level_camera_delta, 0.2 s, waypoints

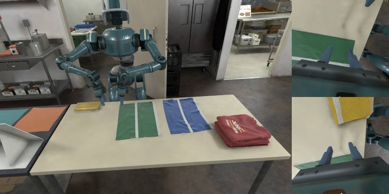R -339 654 995, 14 99 0, -3 1 100, 51. L -204 653 994, -14 99 0, -3 0 100, 48. Base. Camera 1524, -3 53 85, 100 5 0

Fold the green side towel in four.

R500500500500501500500 L500500500501501501500 B501559500
